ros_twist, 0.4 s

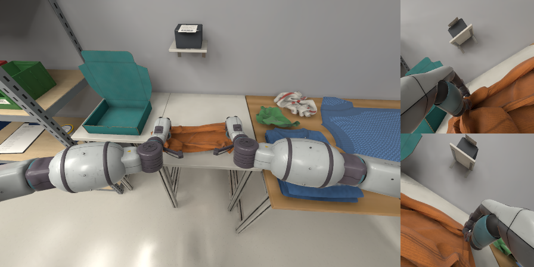R 727 -145 35, 54 -2 -84, 84 -4 54, 0, tips 21 57 149, 30 67 154, 6 69 153. L 721 162 41, 59 4 -81, -81 -4 -59, 0, tips 22 -52 151, 29 -71 155, 5 -67 153. Base. Head 0 48. Camera 217 0 584, 67 0 -74, 0 -100 0

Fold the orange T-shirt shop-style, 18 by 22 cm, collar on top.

right_twist: {linear: {x: -0.005, y: -0.002, z: -0.004}, angular: {x: 0.00, y: -0.02, z: 0.00}}
right_gripper: {position: 0.000}
right_thumb: {thumb_x: 0.000, thumb_y: 0.000, thumb_z: 0.000}
right_index: {index_x: 0.000, index_y: 0.000, index_z: 0.000}
right_middle: {middle_x: 0.000, middle_y: 0.000, middle_z: 0.000}
left_twist: {linear: {x: -0.006, y: 0.002, z: -0.005}, angular: {x: 0.00, y: 0.00, z: 0.00}}
left_gripper: {position: 0.000}
left_thumb: {thumb_x: 0.000, thumb_y: 0.000, thumb_z: 0.000}
left_index: {index_x: 0.000, index_y: 0.000, index_z: 0.000}
left_middle: {middle_x: 0.000, middle_y: 0.000, middle_z: 0.000}
cmd_vel: {linear: {x: 0.000, y: 0.000}, angular: {z: 0.000}}
head: {pan: 0.00, tilt: 0.00}
